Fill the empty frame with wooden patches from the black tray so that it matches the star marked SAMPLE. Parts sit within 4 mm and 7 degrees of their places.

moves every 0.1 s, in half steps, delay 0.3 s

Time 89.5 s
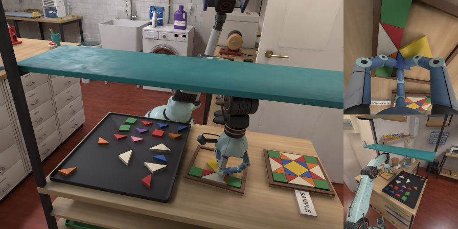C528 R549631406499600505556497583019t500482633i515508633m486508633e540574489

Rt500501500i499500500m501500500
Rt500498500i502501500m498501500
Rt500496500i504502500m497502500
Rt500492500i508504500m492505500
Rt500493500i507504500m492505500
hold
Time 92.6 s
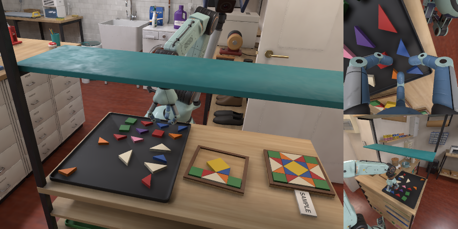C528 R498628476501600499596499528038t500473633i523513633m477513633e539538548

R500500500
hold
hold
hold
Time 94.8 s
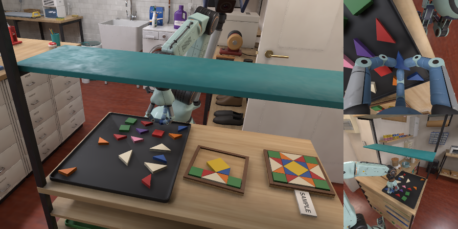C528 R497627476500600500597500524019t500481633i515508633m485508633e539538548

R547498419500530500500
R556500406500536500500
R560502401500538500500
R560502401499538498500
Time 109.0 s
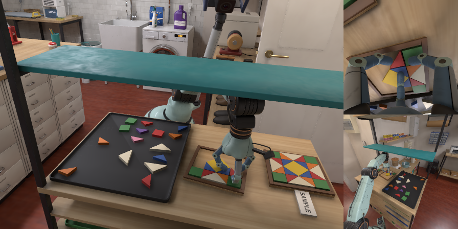C528 R554631403501600502409502458038t500473633i523513633m477513633e541577487

R473484535500484500500
R459492551497474499500
R446498567497464499500
R432496583500456500500
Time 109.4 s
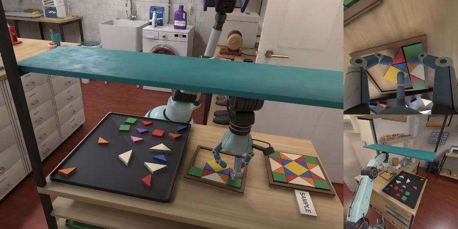C528 R551628406501600502411502454038t500473633i524514633m477513633e540571492

R424490595500452500500
R423482598498450501500
R420480598498450501500
R419486599501448502500
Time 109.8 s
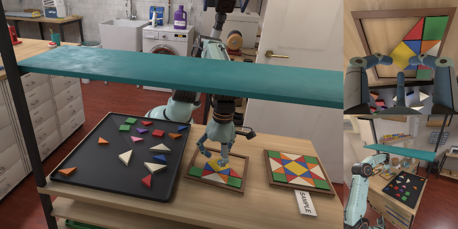C528 R539627422501600501428502431038t500473633i524514633m477513633e537553510

R423496594501450502500
R432508583501456502500
R444516568501466502500
R458520549501474502500
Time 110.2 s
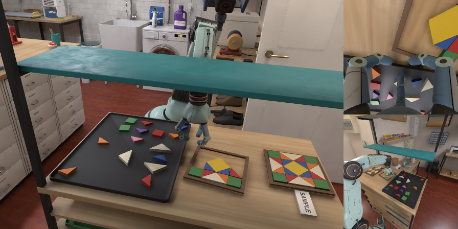C528 R522624443501600500459500409038t500473633i524513633m477513633e536543529

R471518536501480502500
R484510520501490502500
R493506507501496502500
hold
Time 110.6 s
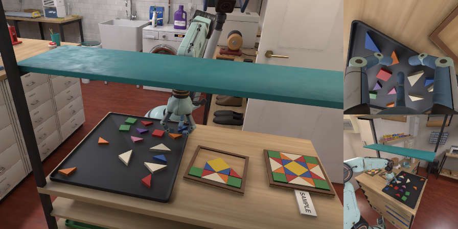C528 R511627457501600500482500402038t500473633i524513633m477513633e536540537

hold
hold
hold
hold
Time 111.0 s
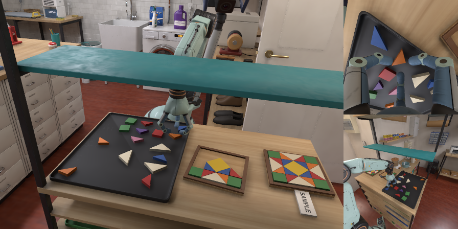C528 R510629459500600500485500401038t500473633i524513633m477513633e536540537

R498510501t500507500i495497500m505497500
R498522501
R500524500m505497500
R500518500t500503500i495497500m505497500
R500512500t500503500i495497500m505497500
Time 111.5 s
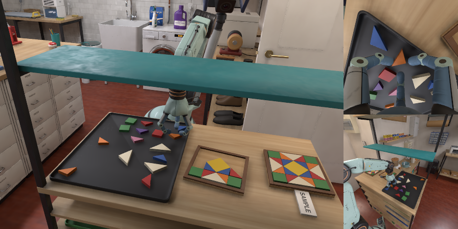C528 R509631459500600500485500401030t500478633i520512633m480512633e536540537

R500508500i495497500m505497500
Rt500504500i495497500m505497500
Rt500499500i499500500m503499500
R500502500t500501498i497498497m503498497
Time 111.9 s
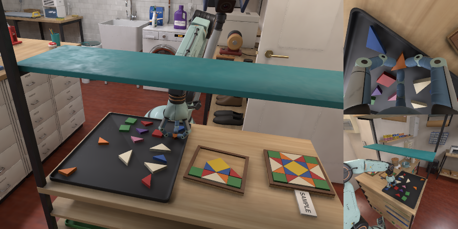C528 R509634459500600500485500401019t500481633i515509633m485508633e536540536

R500502500t500503497i494496495m506496495
R500492500t500505497i492495494m508496494
R500482500
R500476500m507496495
R502470496500498500500
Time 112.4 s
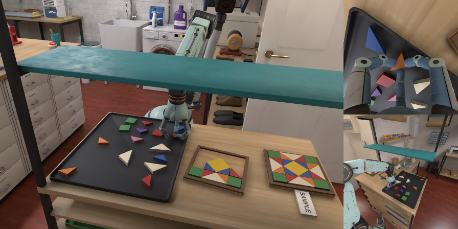C528 R509633459500600500485500401018t500481632i514508633m486508633e536540536

R508464483500494500500
R514464470500488500500
R521476452500482500500
R531490434500476500500
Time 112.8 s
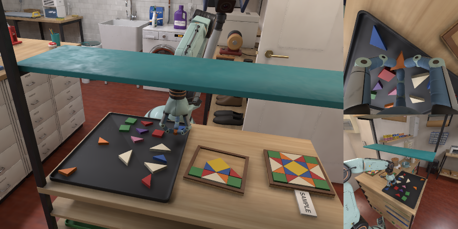C528 R510627457500600500487500401018t500481632i514508633m486508633e536540537

R537506418500470500500
R543514405499466498500
R545516401499464498500
R544514402499464498500
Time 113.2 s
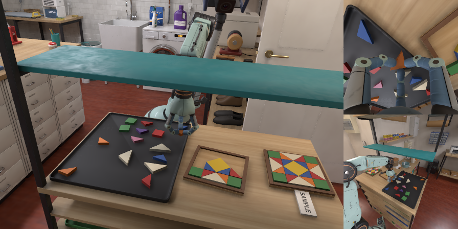C528 R516624443499600500505501400018t500481633i514508633m487508633e535544526

R539512410499466498500
R533512426497472499500
R526508445497478499500
R518506462499486498500i493495495m506495495
